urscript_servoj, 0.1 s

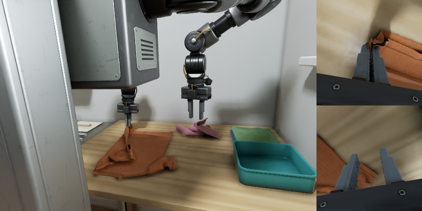R joints 99 32 -125 120 -60 -7 14, 430 -240 163, -1 -1 -100, -34 -94 1, 34. L joints 82 5 -123 61 -61 7 -21, 585 150 51, -1 8 -100, 15 -98 -8, 3. Torso joints 845. Base. Camera -300 -298 388, 93 28 -24, 28 -96 -5
servoj([1.7356, 0.5526, -2.1804, 2.0965, -1.0516, -0.1233, 0.2446]) # right
rq_move(176) # right
servoj([1.4256, 0.0856, -2.1480, 1.0573, -1.0595, 0.1155, -0.3661]) # left
rq_move(247) # left
set_torso([0.845])
set_base([0.000, 0.000, 0.0000])

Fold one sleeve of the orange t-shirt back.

servoj([1.4220, 0.0254, -2.1718, 1.0023, -1.0859, 0.1333, -0.3889]) # left
rq_move(244) # left
